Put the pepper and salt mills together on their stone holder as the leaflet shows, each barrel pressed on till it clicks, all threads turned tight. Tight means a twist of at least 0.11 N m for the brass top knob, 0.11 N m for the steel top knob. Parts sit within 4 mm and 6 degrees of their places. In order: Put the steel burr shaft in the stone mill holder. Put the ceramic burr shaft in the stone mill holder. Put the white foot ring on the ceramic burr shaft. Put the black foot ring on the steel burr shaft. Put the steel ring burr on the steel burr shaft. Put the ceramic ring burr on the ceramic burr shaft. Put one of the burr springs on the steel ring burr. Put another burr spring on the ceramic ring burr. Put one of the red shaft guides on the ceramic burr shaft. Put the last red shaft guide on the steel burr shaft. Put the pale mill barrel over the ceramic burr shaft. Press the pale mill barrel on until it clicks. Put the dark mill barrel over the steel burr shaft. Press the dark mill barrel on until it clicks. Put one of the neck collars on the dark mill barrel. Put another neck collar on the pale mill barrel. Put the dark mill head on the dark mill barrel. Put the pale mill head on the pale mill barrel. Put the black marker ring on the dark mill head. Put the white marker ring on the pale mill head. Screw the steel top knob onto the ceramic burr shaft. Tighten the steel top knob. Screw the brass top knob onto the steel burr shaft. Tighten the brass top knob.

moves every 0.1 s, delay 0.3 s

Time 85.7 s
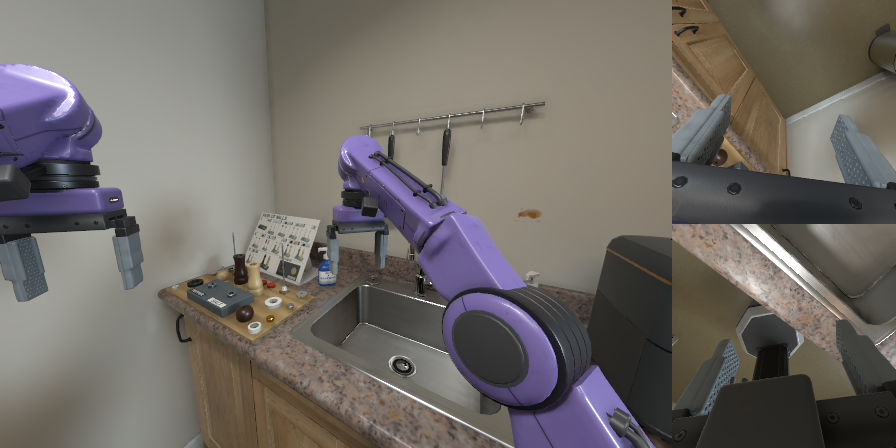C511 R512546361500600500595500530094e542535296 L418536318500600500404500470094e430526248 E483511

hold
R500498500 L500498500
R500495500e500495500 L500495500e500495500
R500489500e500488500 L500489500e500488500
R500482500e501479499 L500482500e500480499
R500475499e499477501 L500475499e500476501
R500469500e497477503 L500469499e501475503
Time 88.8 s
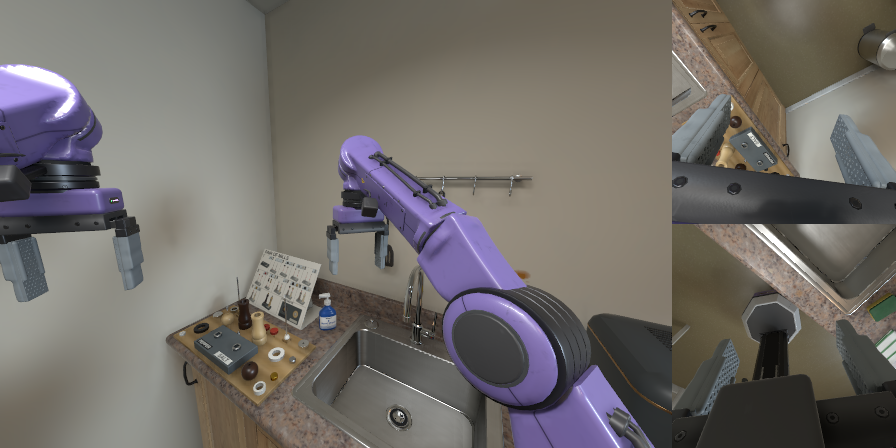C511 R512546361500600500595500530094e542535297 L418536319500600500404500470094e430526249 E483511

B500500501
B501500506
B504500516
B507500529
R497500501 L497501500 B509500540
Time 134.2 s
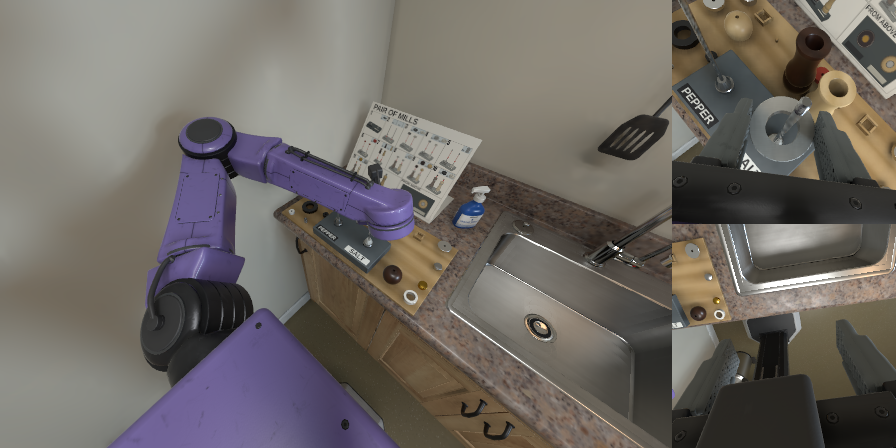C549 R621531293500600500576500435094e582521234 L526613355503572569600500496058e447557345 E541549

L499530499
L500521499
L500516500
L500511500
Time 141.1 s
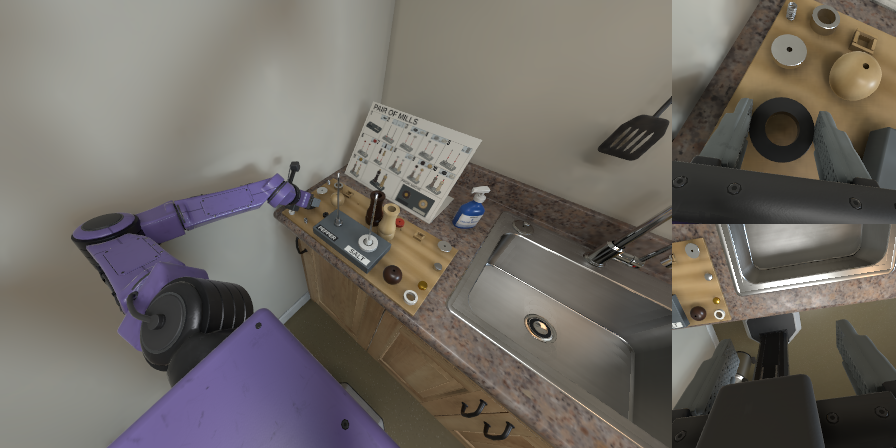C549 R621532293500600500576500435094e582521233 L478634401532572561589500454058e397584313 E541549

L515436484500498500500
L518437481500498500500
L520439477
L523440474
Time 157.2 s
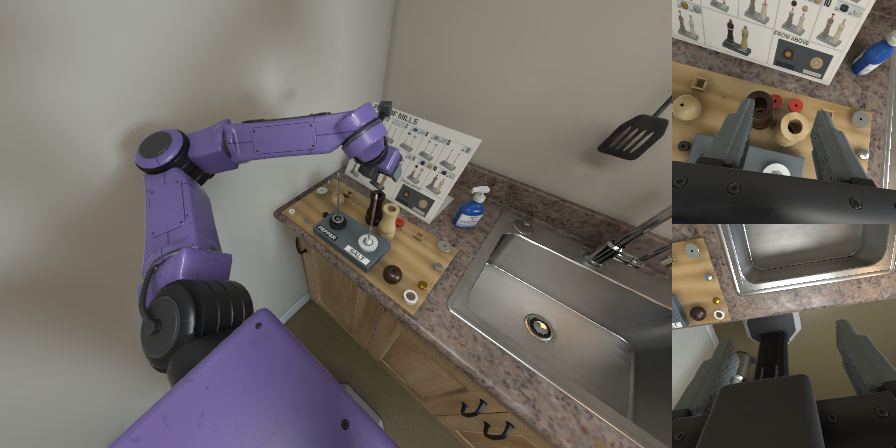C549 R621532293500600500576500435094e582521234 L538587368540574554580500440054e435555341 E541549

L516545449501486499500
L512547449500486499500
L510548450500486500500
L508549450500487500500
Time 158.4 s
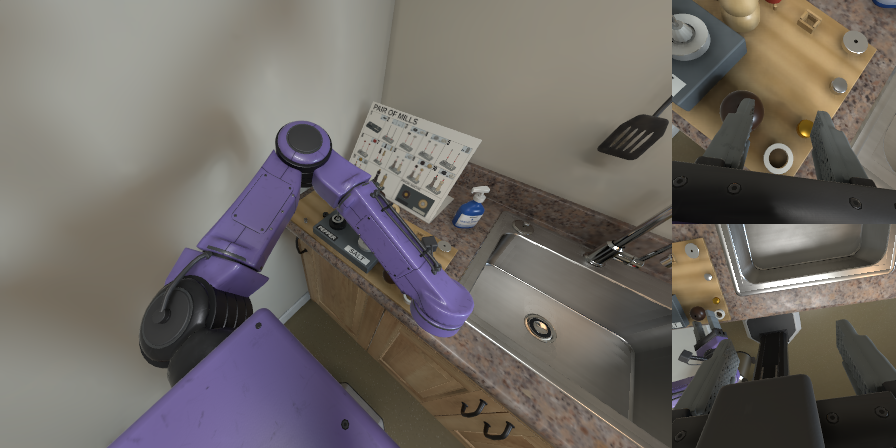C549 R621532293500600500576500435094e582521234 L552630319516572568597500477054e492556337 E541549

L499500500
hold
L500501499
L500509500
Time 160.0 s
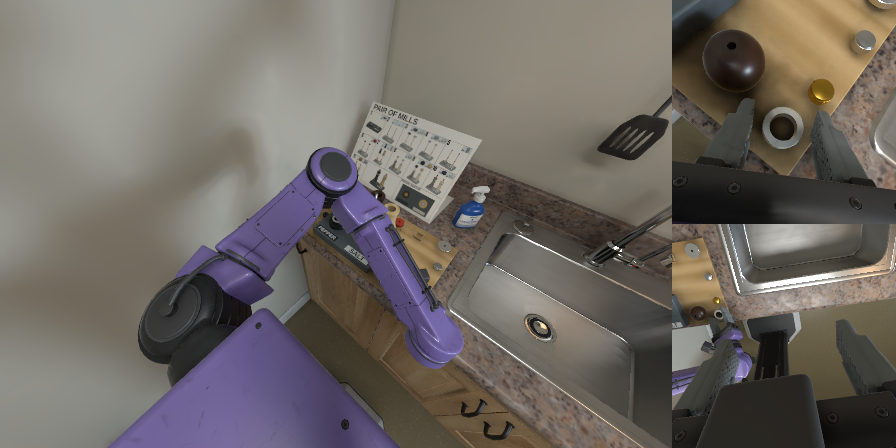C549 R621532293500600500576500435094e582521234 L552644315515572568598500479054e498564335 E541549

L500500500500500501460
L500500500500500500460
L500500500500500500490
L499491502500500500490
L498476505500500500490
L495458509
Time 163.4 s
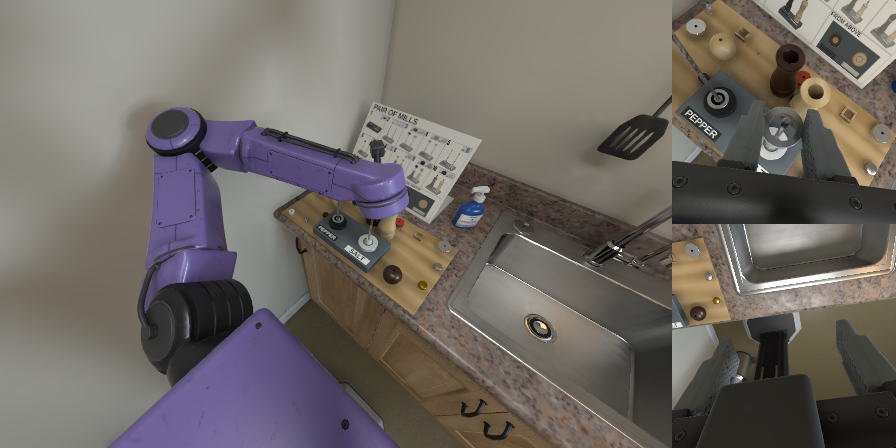C549 R621532293500600500576500435094e582521234 L526600355514572568598501479036e439551341 E541549

L500552499
L500539499
L500528499
L499519499
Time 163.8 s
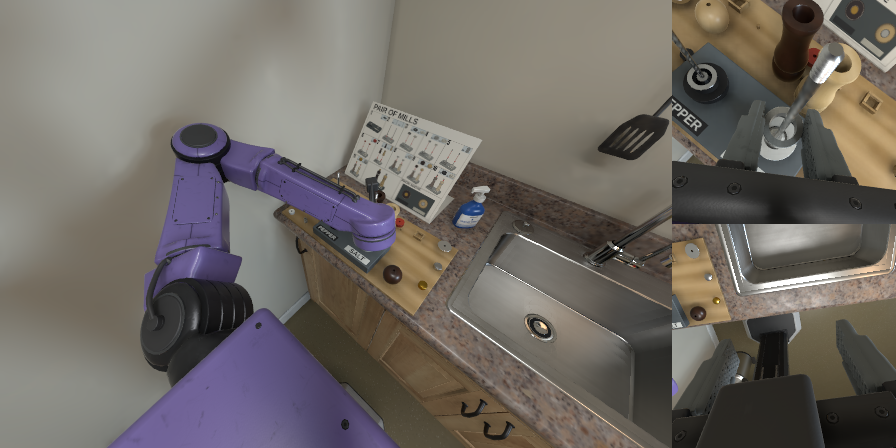C549 R621531293500600500576500435094e582521234 L526621355514572568598500479036e442559344 E541549

L500515499
L500510500
hold
hold
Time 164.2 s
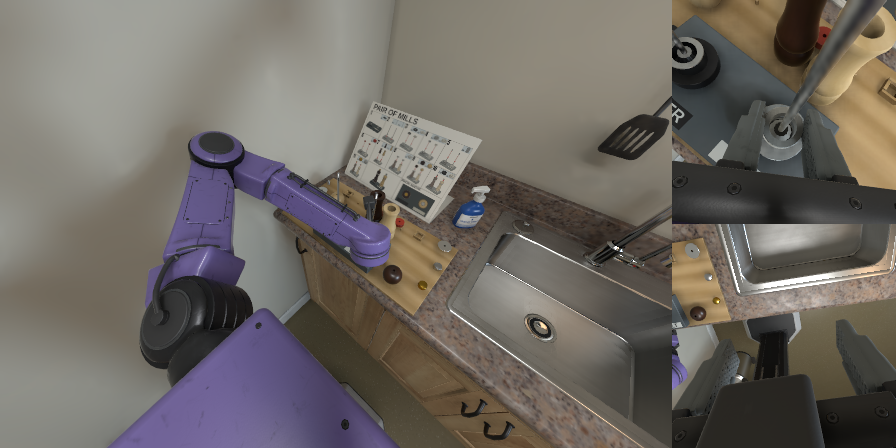C549 R621531293500600500576500435094e582521234 L526631354515572568598500478036e445562345 E541549

hold
hold
L500500499500500500515
hold
hold
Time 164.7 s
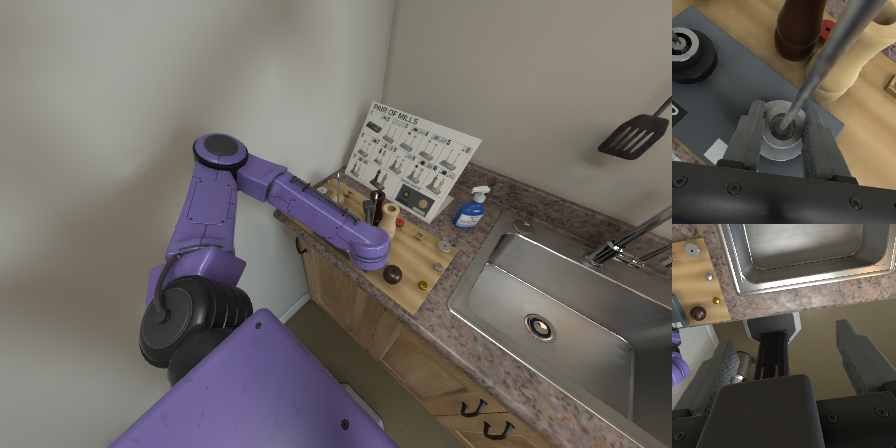C549 R621531293500600500576500435094e582521234 L526633354515572568598500478036e445563346 E541549

hold
L500491501500501500500
L501475502500502500500
L501456503501503499500
L502443504501504499500
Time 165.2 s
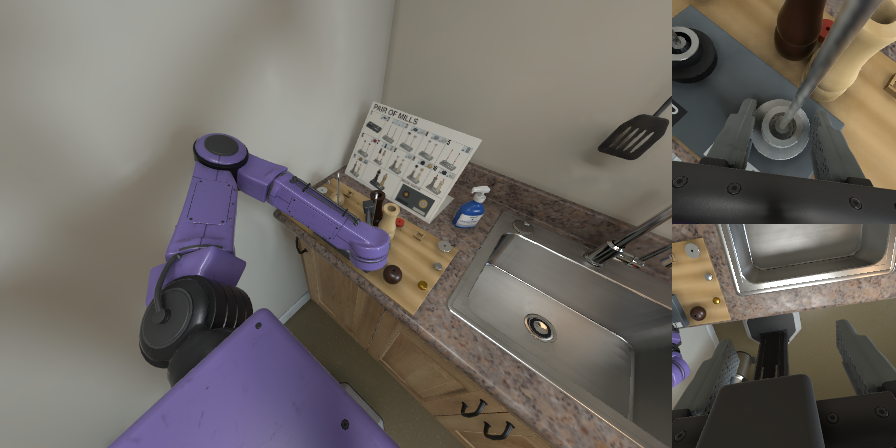C549 R621531293500600500576500435094e582521234 L526633354515572568598500478051e445562346 E541549

L502435505501505500500
L501432506501505500500
L500432508500504500500
L498432510499503500500
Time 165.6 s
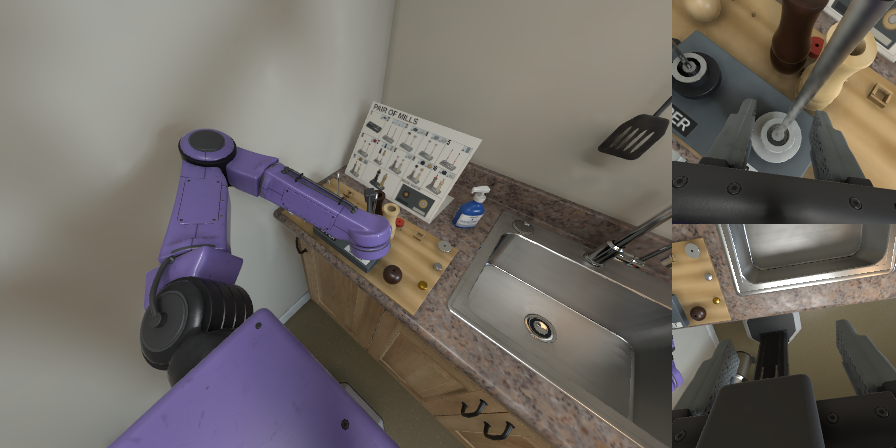C549 R621531293500600500576500435094e582521234 L527619355518572568597500475051e439557343 E541549

L491436514498504501500
L481443519497505501500
L468456524497509501500
L456471528498513501500
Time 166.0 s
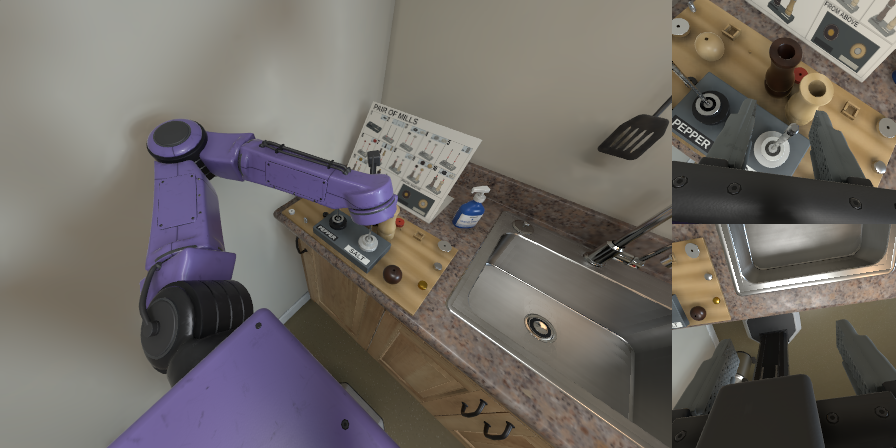C549 R621531293500600500576500435094e582521234 L526596358521572566595500470051e432552339 E541549

L447485530499517500485
L443496530500520500500
L442505528501521500500
L443512526502521500500
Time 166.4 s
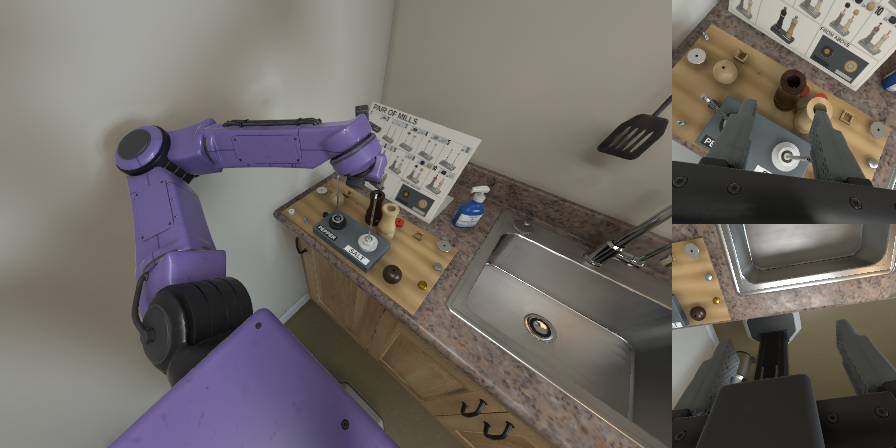C549 R621532293500600500576500435094e582521234 L516582366527574561592500460051e416561333 E541549

L445522524502520500500
L449532522501518500500e475550456
L454542519500515500500
L461551516500513500500
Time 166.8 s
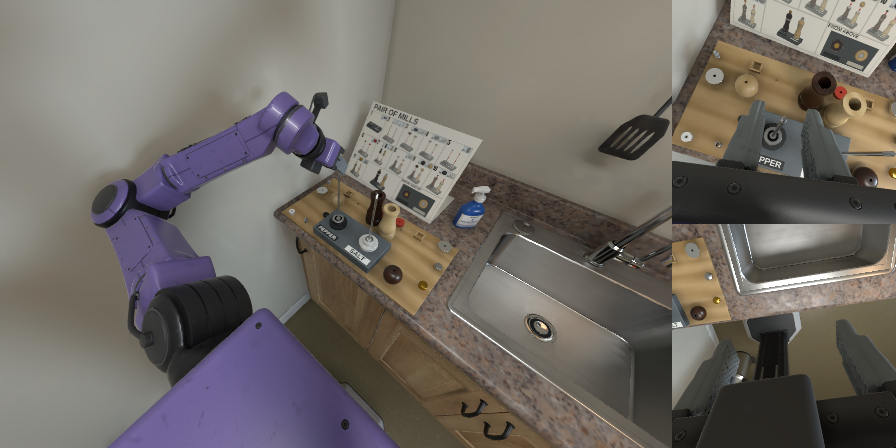C549 R621531293500600500576500435094e582521234 L497584375541574554580500439036e402582320 E541549

L469558512500510500500
L477563509500508500500
L484565506500506500500
L490567505501505500500
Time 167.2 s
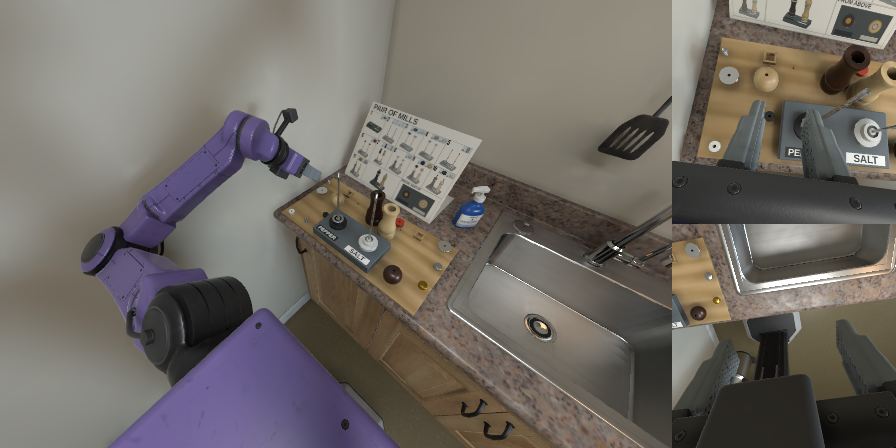C549 R621531293500600500576500435094e582521234 L482598381551573546567499426036e396595306 E541549

L494565503
L498560502501502499500
L500546500
L500527500
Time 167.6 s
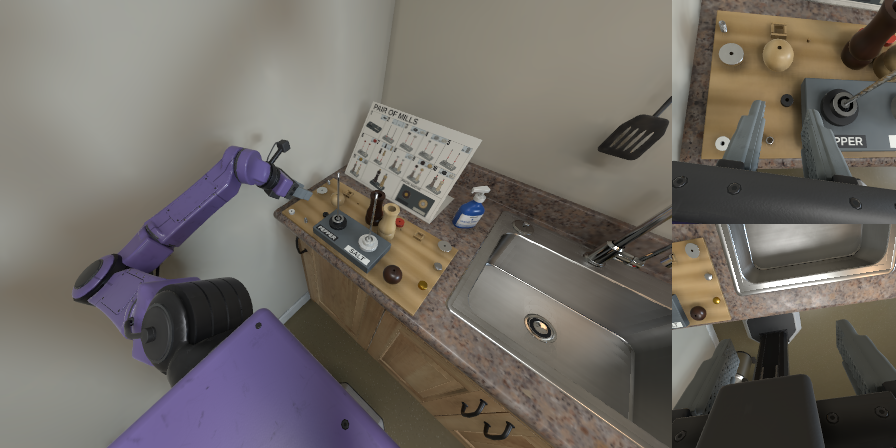C549 R621531293500600500576500435094e582521234 L477619384554573542562500421036e395602298 E541549

hold
hold
hold
L500509500
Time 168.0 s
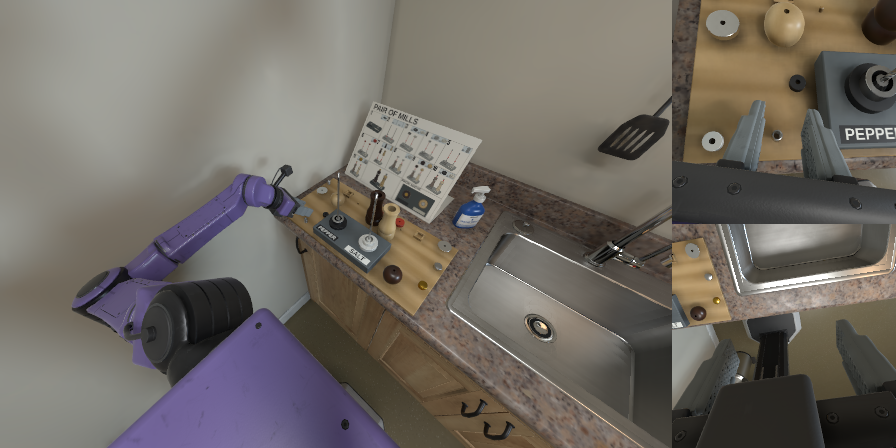C549 R621531293500600500576500435094e582521234 L477634384555572542561500421036e395604295 E541549

L500518500
L500524500
L499524499
L499520499
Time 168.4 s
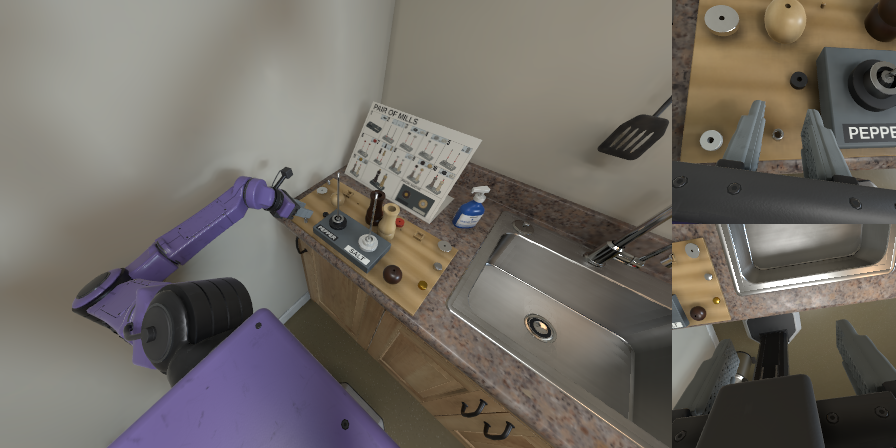C549 R621531293500600500576500435094e582521234 L476636384555572542561500421036e395605295 E541549

L499515499
L500509500
L500504500
hold
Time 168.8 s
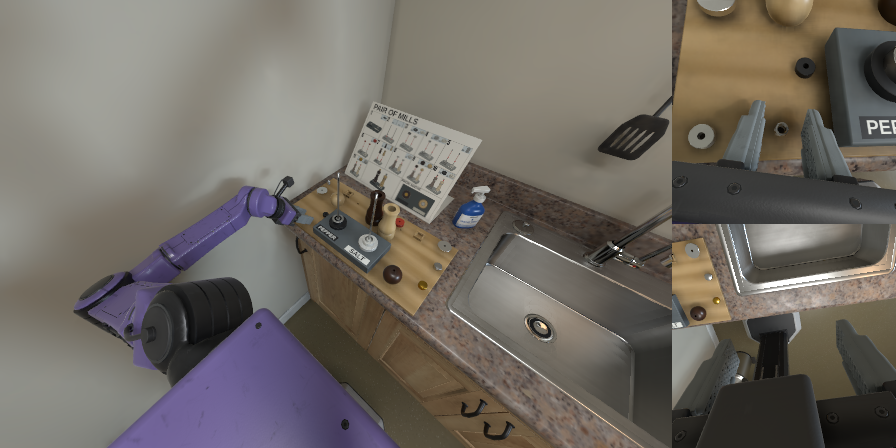C549 R621531293500600500576500435094e582521234 L476643384555572542561500421036e396606294 E541549

hold
hold
L500500499500500500464
hold
L500500500
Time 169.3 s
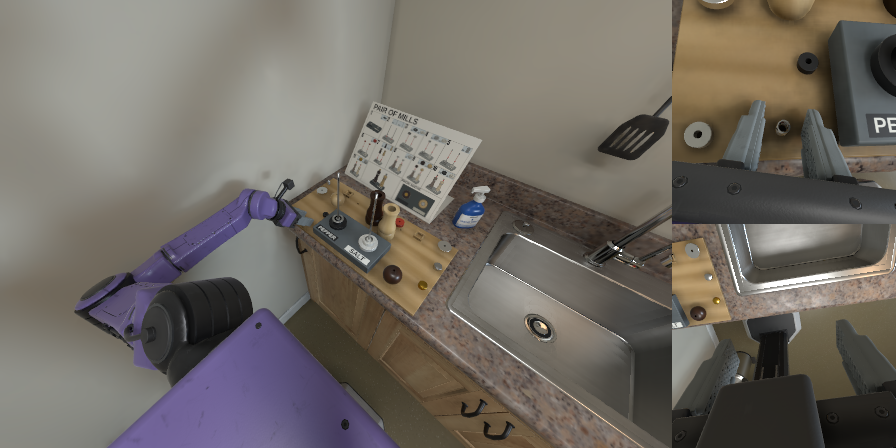C549 R621531293500600500576500435094e582521234 L476644384555572542561500421036e396606293 E541549

hold
L501490500
L502474499500501500500
L504455496501502500500
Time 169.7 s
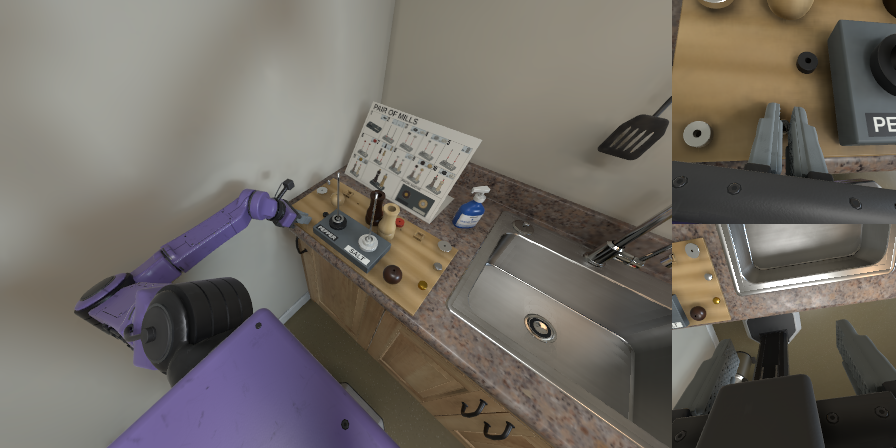C549 R621531293500600500576500435094e582521234 L476644384555572542561500421011e396606293 E541549

L507441492
L512434488
L516432484
L519432483
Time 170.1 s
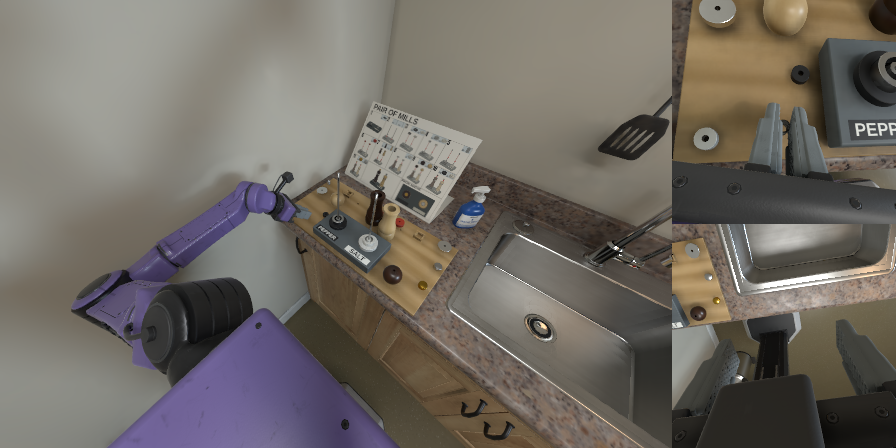C549 R621531293500600500576500435094e582521234 L477633383556572542560500420011e395604294 E541549

L521433485499499500500
L523433488
L525433491
L531435493
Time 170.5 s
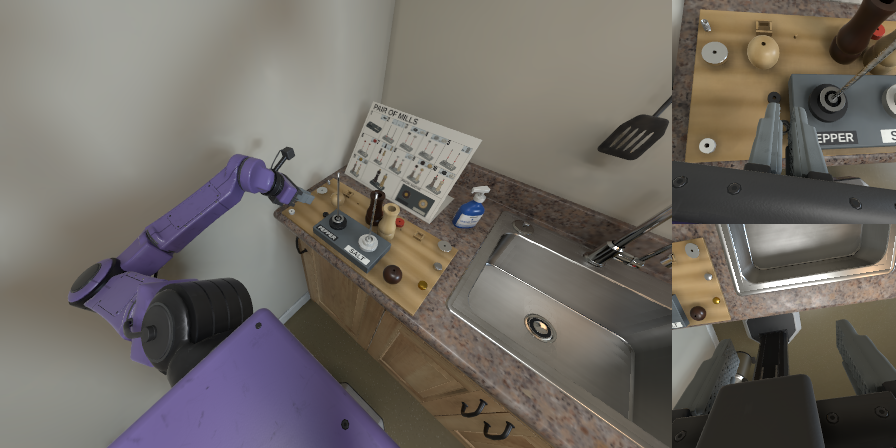C549 R621531293500600500576500435094e582521234 L483610378556572542560500420011e395599300 E541549

L538440495
L542455496
L542477497
L533495498
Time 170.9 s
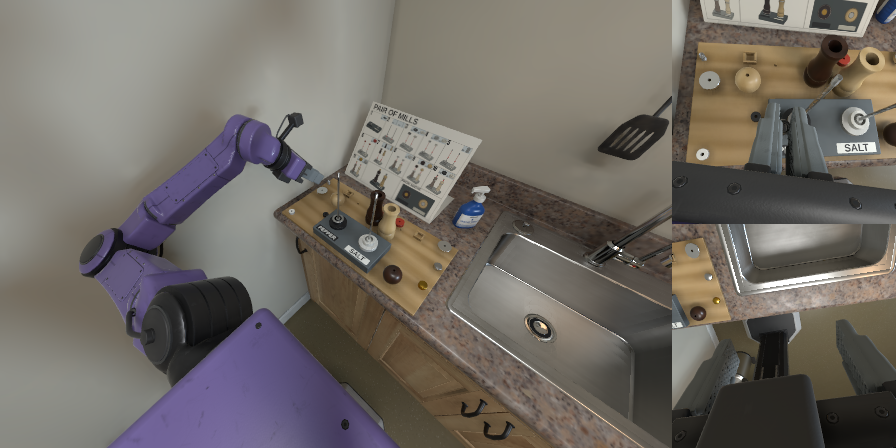C549 R621531293500600500576500435094e582521234 L492589375555572542561500420011e399588314 E541549

L520502498
hold
hold
hold
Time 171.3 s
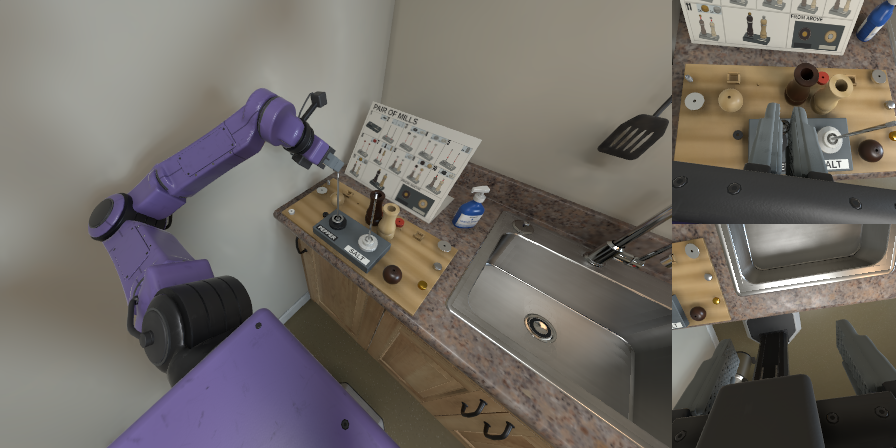C549 R621532293500600500576500435094e582521234 L504584375555572542561500420011e403579322 E541549

hold
L501503500
L500505501
L500508501
L499507500
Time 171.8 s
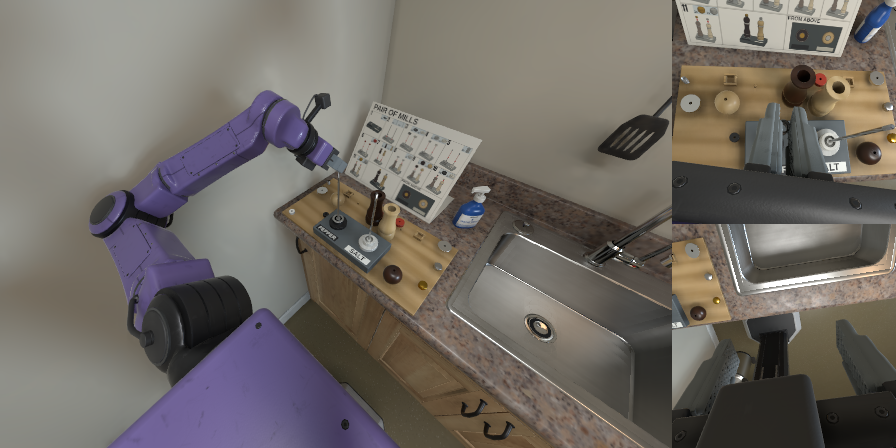C549 R621531293500600500576500435094e582521234 L504584374555572542560500420011e403578322 E541549

L500506500
hold
hold
hold
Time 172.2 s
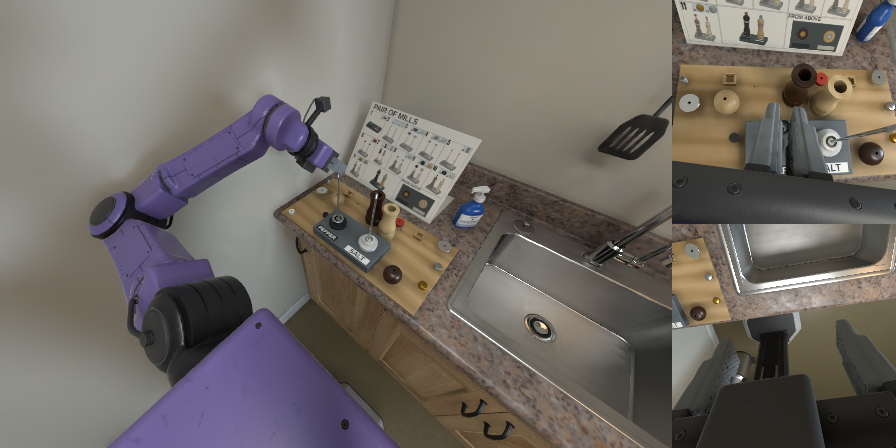C549 R621531293500600500576500435094e582521234 L504586375555572542560500420011e403579322 E541549

hold
L500515500
L500532500
L500550499
L499559499
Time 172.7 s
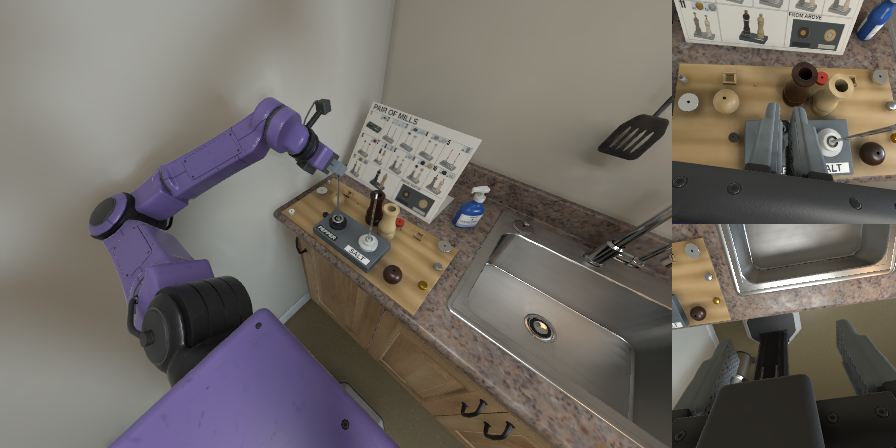C549 R621531293500600500576500435094e582521234 L505587375555572542560500420011e403580322 E541549

L499563499
L499563499
L500559499
L500553499
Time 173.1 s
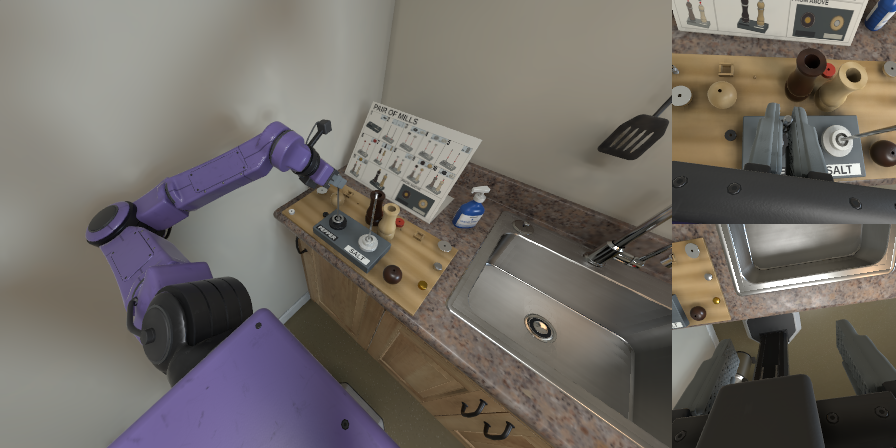C549 R621531293500600500576500435094e582521234 L504602375555572542561500420011e400585317 E541549

L500540499
L500529500
L500520500
L500516500
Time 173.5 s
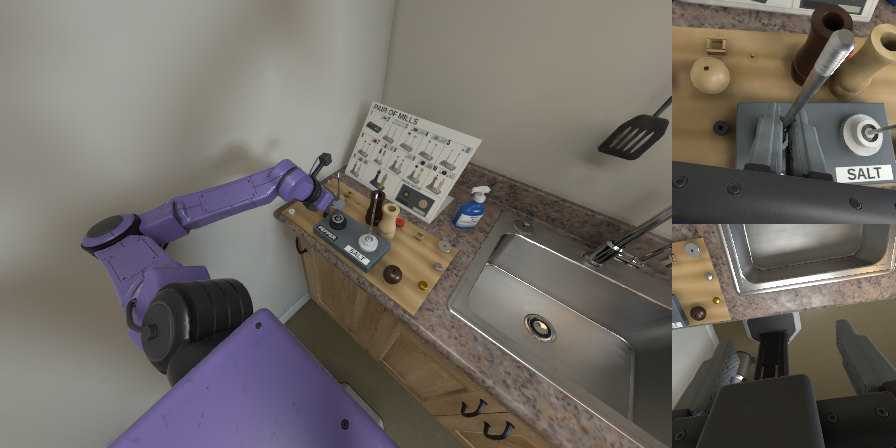C549 R621531293500600500576500435094e582521234 L505622375555572542560500420011e399587315 E541549

L500510499
hold
hold
hold
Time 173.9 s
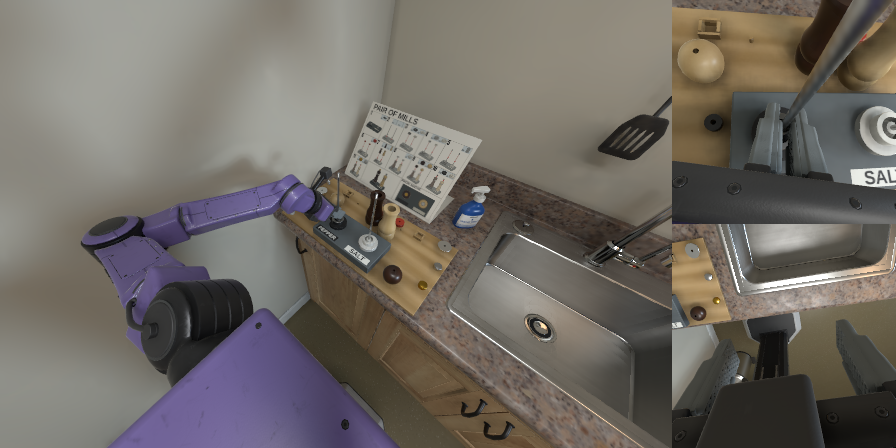C549 R621531293500600500576500435094e582521234 L505629375555572542560500420011e399587315 E541549

L500500500500500500515
hold
hold
hold
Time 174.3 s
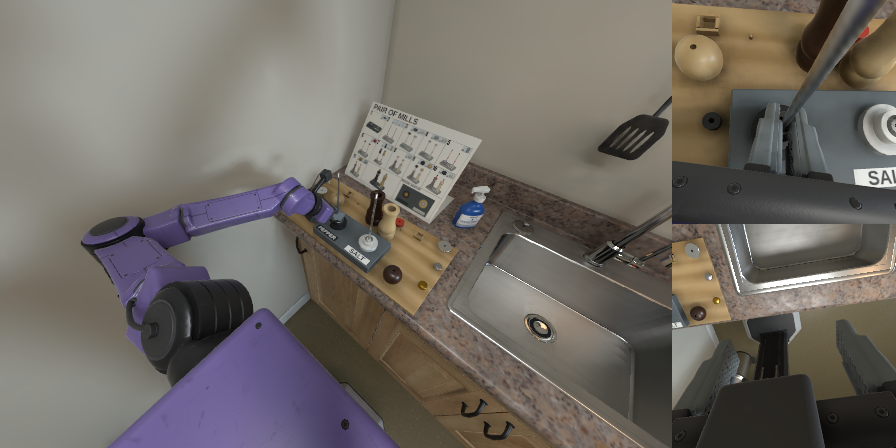C549 R621531293500600500576500435094e582521234 L504629375555572542560500420016e399587315 E541549

L498498499500500500510
L491490493
L481481489500499501500
L469477496499495501500
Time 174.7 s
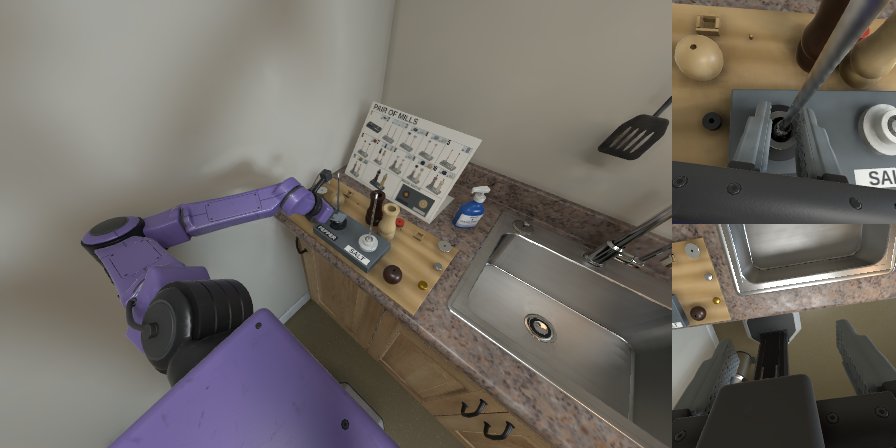C549 R621531293500600500576500435094e582521234 L504629375555572542560500420036e399587314 E541549

L461480510499490502500
L466490532499486502500
L477499551499483501500
L489505563500482500500
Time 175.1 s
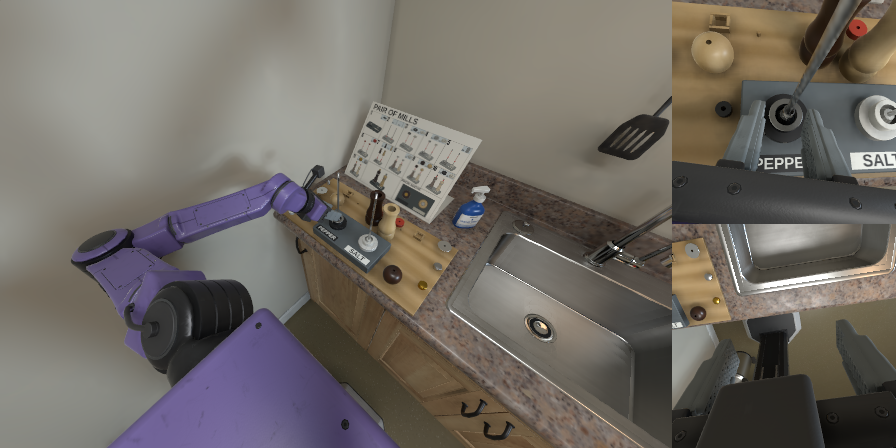C549 R621531293500600500576500435094e582521234 L496623373553573544564500423036e395592307 E541549

L497508568501481499500
L501507568502482499500
L502507568503482499500
L502506567503481499500
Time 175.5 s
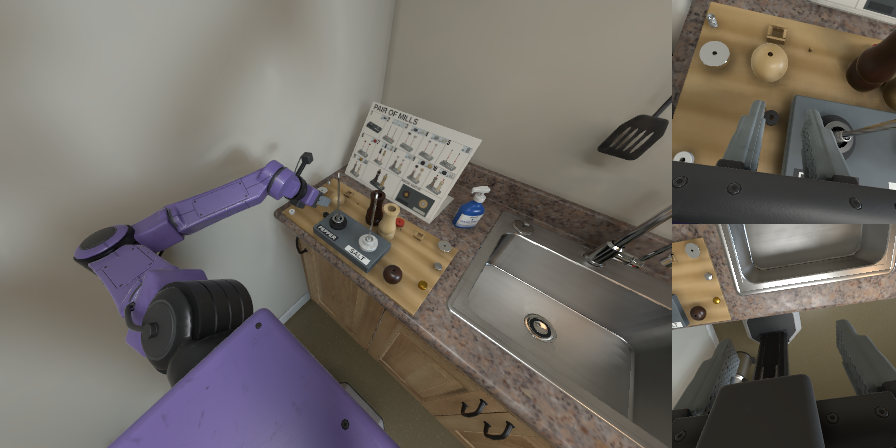C549 R621531293500600500576500435094e582521234 L490624391543573552578499437036e398588314 E541549

L501508568503481499500
L502511567503482499500
L504515564502484500500
L509518556500488500500
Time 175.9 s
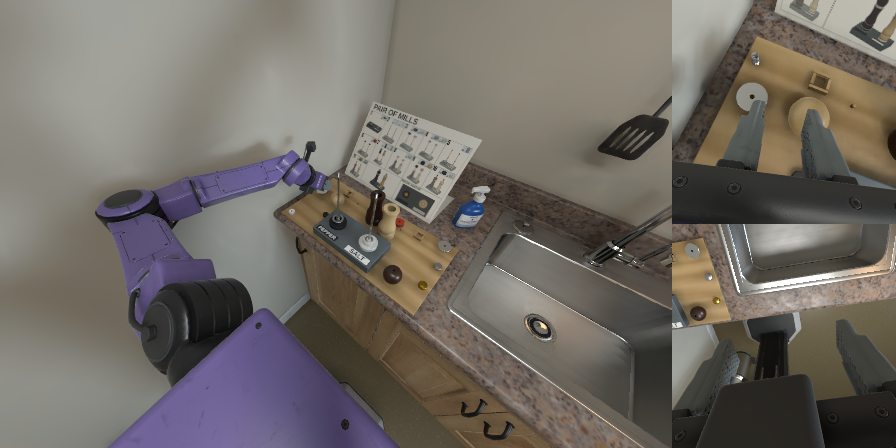C549 R621531293500600500576500435094e582521234 L491626413532572562589500454036e408575328 E541549

L512519546499492501500
L511514530
L507508515500498500500
hold
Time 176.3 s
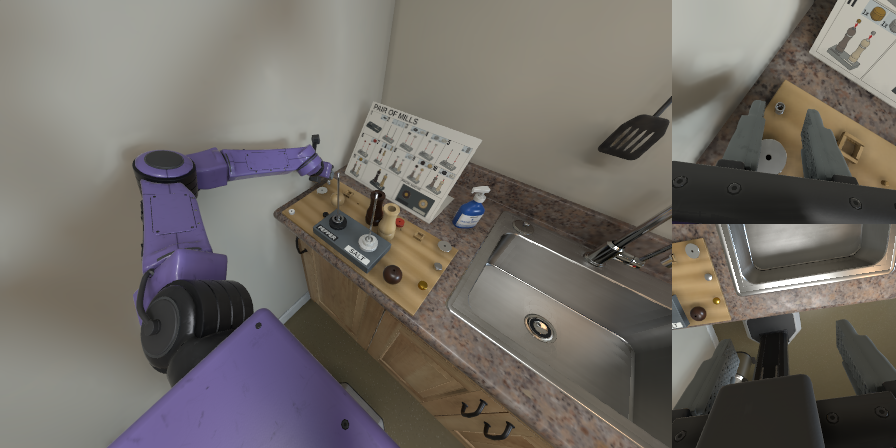C549 R621531293500600500576500435094e582521234 L493632433522572566595500468036e426565339 E541549

hold
hold
hold
L500500501500498500500
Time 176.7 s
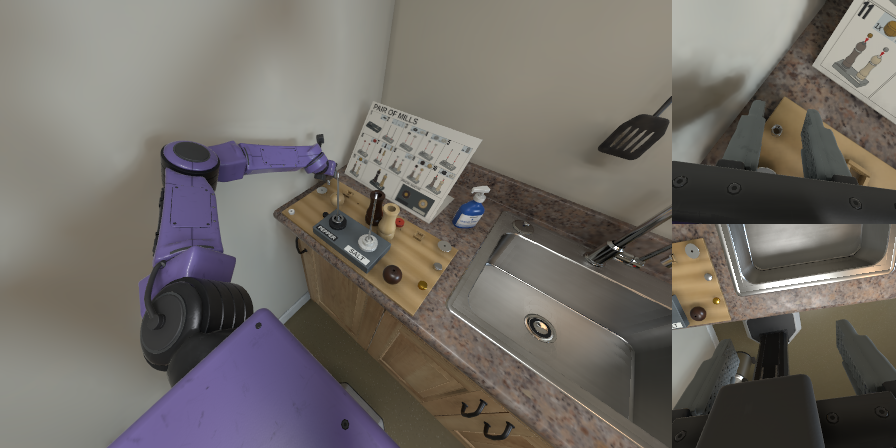C549 R621531293500600500576500435094e582521234 L494634437521572566595500470036e431564342 E541549

L500500502500495500500
L499499503500493500500
L499499503500493500500
L500499502500495500500
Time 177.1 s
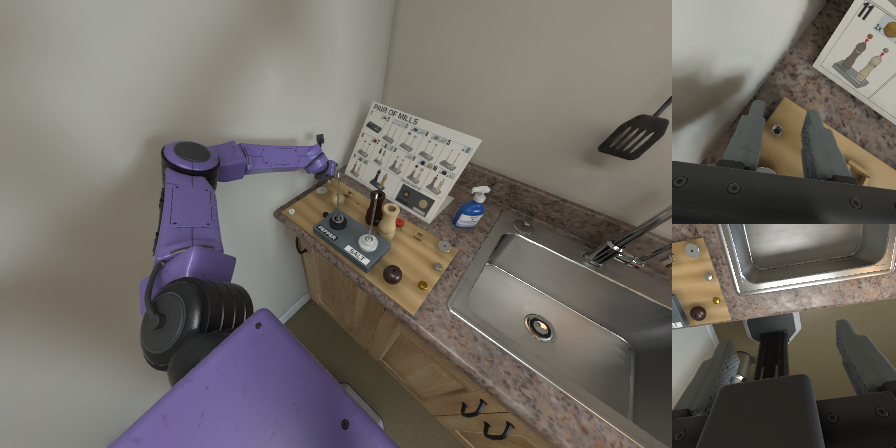C549 R621532293500600500576500435094e582521234 L494634437520572567596500472036e431564342 E541549

L500500501
hold
hold
hold
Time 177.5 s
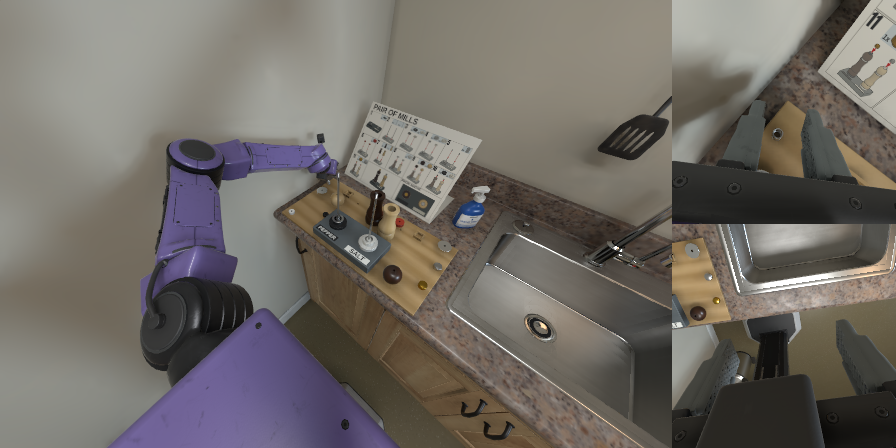C549 R621531293500600500576500435094e582521234 L494634438515572568598500478036e433563342 E541549

L500509500
L500518499
L500524499
L500524499
L500520500
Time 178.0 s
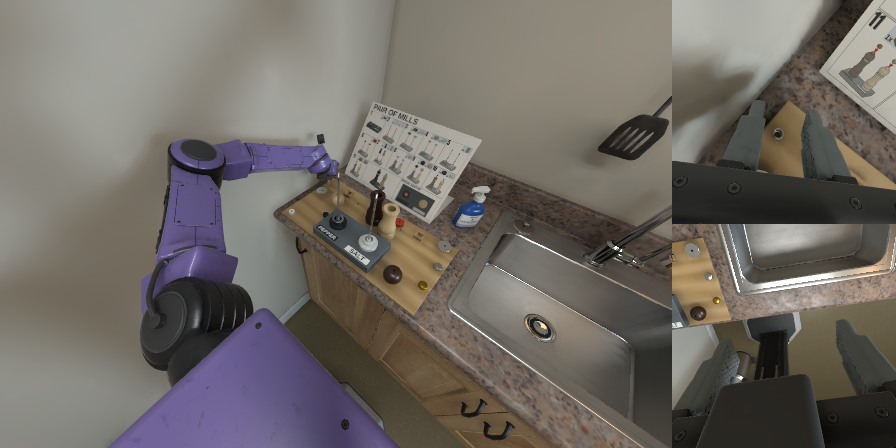C549 R621531293500600500576500435094e582521234 L494636438515572568598500478036e434564343 E541549

L500515499
L500508500
hold
L500501500
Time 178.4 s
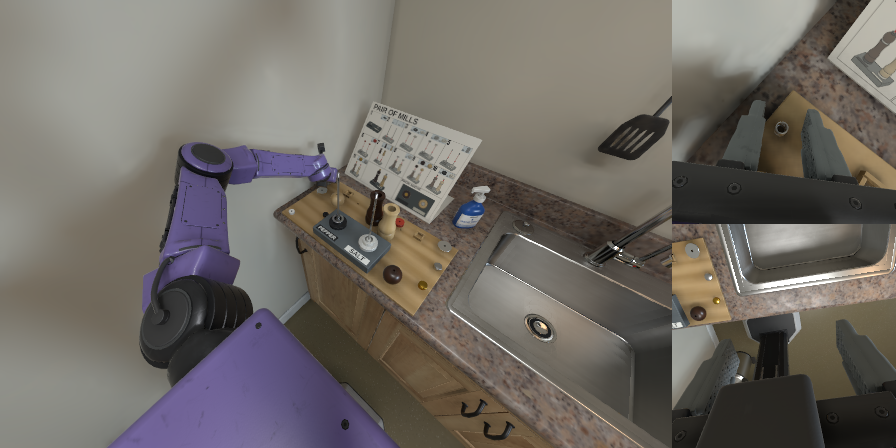C549 R621531293500600500576500435094e582521234 L494643438515572568598500478036e436566344 E541549

hold
hold
L500500499500500500464
hold
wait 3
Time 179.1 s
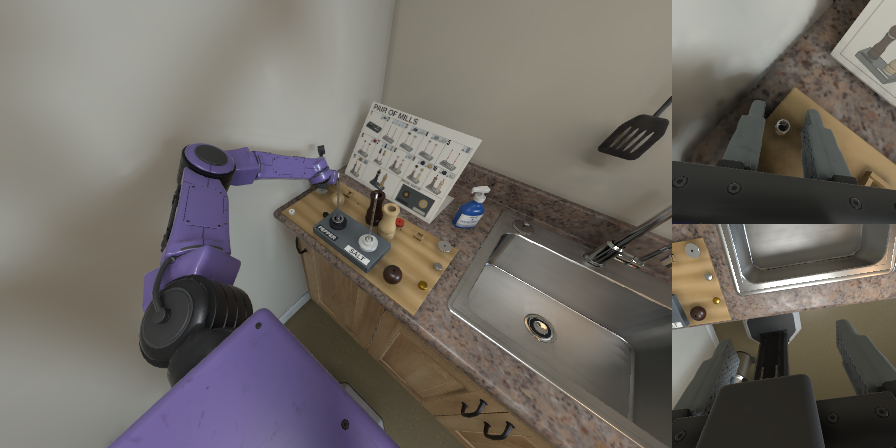C549 R621531293500600500576500435094e582521234 L494644437515572568598500478036e436567344 E541549

hold
hold
hold
L501491498
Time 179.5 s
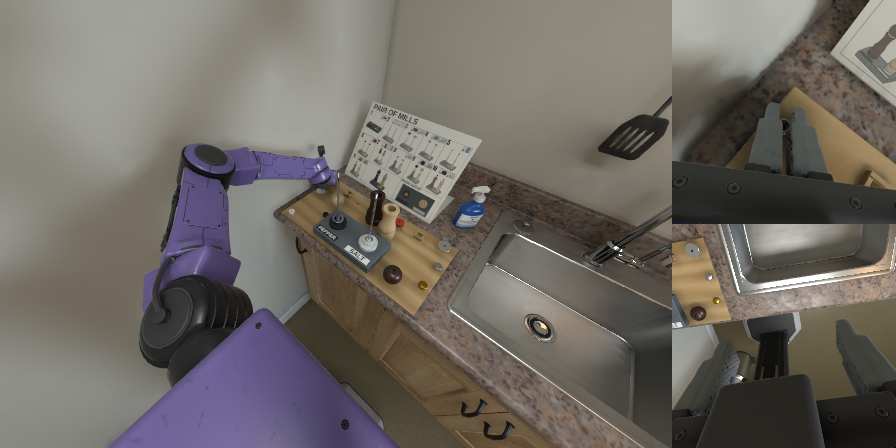C549 R621531293500600500576500435094e582521234 L494644437515572568598500478011e436567344 E541549

L502476494
L504458488
L507446482
L510439476
L514439471
L518442467
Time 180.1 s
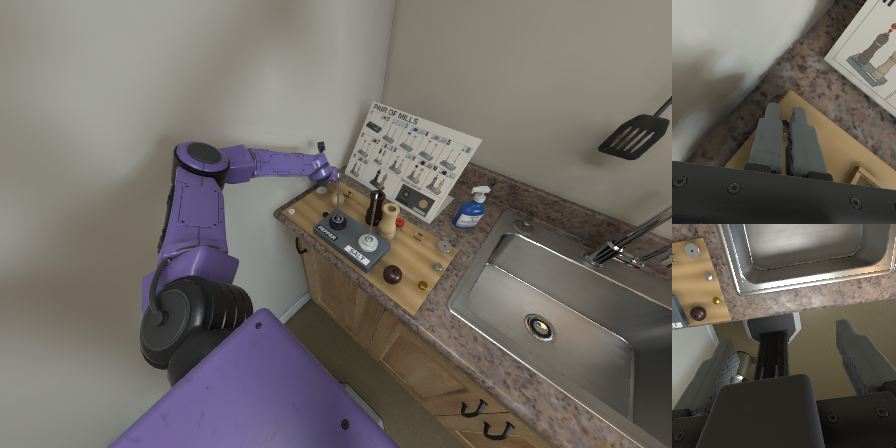C549 R621532293500600500576500435094e582521234 L495636435515572568598500478011e431563341 E541549

L522446462
L525450458500501501500
L527454453
L526457450
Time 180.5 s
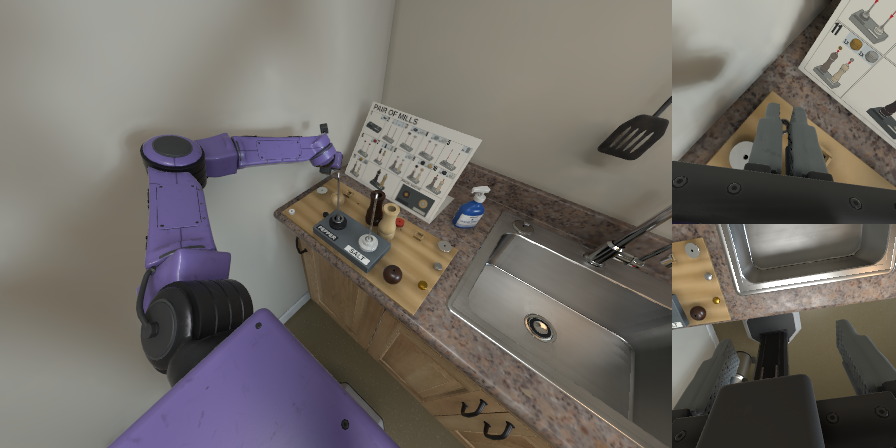C549 R621531293500600500576500435094e582521234 L499617426515572568598500478011e426558338 E541549

L525460447
L524462445
L522464444499500500500
L521466442
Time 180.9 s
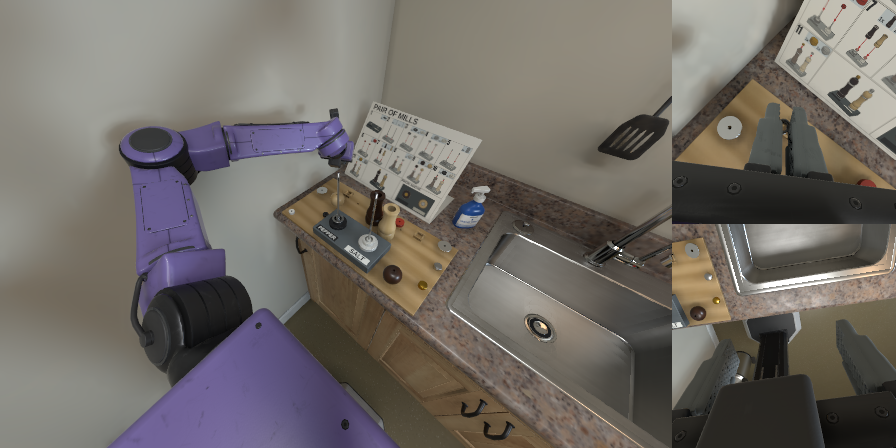C549 R621532293500600500576500435094e582521234 L508601411516571568597500477011e424553336 E541549

L520467441e506481495
L519469439
L518471437
L517477436500499500500
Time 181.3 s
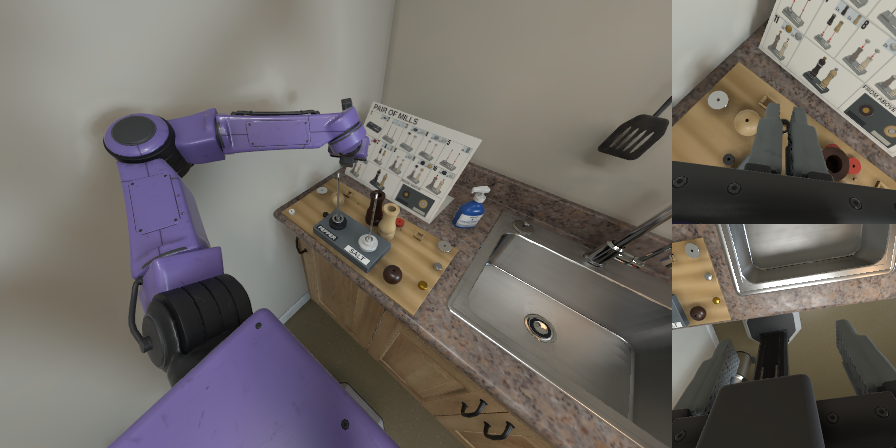C549 R621532293500600500576500435094e582521234 L515590393516572568597500477011e425547334 E541549

L516484434
L515496438
L514511447
L512518462
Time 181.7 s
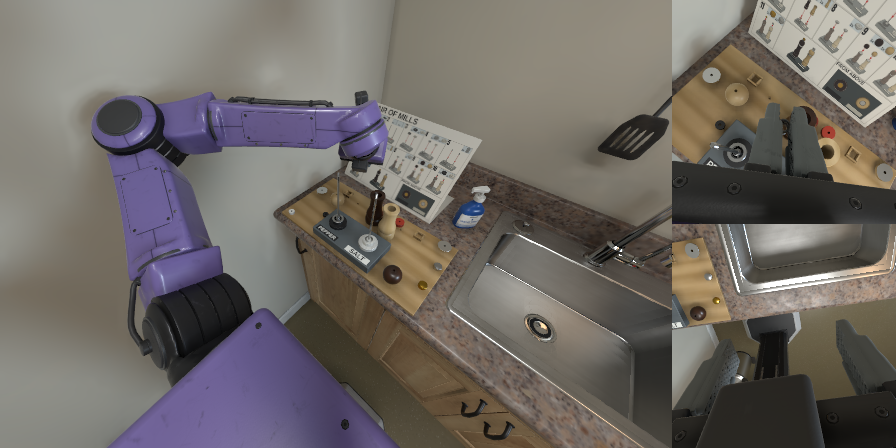C549 R621531293500600500576500435094e582521234 L521580372516572568597500478011e429539332 E541549

L508515478
hold
hold
hold
